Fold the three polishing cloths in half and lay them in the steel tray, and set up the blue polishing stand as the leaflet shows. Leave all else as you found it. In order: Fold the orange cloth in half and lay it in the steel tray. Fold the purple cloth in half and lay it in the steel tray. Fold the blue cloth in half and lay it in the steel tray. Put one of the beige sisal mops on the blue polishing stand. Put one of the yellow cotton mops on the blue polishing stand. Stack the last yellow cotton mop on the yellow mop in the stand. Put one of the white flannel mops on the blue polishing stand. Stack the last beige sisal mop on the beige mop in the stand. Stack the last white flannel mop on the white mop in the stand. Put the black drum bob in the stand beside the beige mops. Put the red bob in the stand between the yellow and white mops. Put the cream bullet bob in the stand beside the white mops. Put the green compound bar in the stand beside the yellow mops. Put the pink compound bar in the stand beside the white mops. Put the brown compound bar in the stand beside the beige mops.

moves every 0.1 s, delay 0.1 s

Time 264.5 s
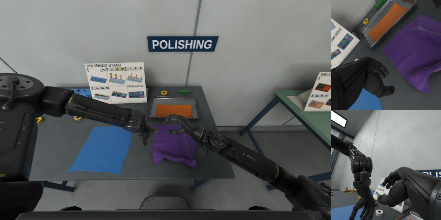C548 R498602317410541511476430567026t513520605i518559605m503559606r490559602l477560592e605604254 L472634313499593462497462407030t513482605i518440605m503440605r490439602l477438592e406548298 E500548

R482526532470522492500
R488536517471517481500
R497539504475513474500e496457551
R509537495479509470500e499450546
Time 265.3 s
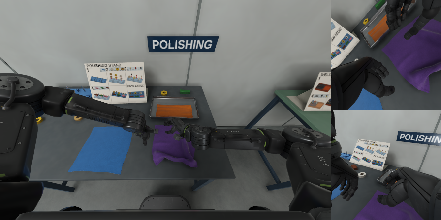C548 R500624325443582511490480598026t513520605i518559605m503559606r490559602l477560592e601582284 L472634313499593462497462407030t513482605i518440605m503440605r490439602l477438592e406548298 E500548

R555517494490511469500e502452514
R555512495492511471500e502457510
R553507495494510474500e499462507
R547503495495509478500e501467504
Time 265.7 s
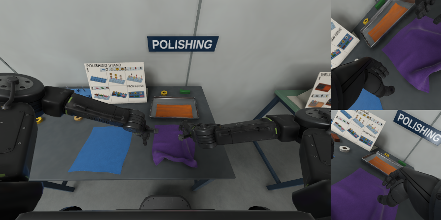C548 R520631324477597506499493600026t513520605i518559605m503559606r490559602l477560592e602566289 L472634313499593462497462407030t513482605i518440605m503440605r490439602l477438592e406548298 E500548

R539500496496508482500e500474503
R529499497497506486500e499480503
R518498497498504491500
R508498498
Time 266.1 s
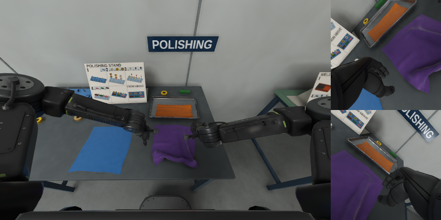C548 R534632323497600503507497600026t513520605i518559605m503559606r490559602l477560592e602557290 L472634313499593462497462407030t513482605i518440605m503440605r490439602l477438592e406548298 E500548

hold
hold
hold
R499504498t500496500i500505500m500504500r500504500l500505500 L503503502504500500500t500504500i500495500m500495500r500495500l500495500
R499510498t500491500i500509500m500509500r500509500l500509500 L507508505508501500500t500507500i500493500m500493500r500493500l501494500
